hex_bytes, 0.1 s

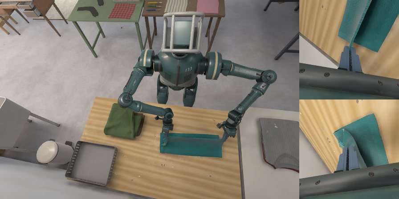R -5 1134 243, -11 84 -53, 27 54 80, 2. L 402 1130 207, -16 83 -53, -1 54 84, 3. Base. Camera 2035, -10 90 43, 99 11 0

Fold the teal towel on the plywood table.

80E86181F84C7E47E7FA17F286B82184B7FB7FAFFF800800800
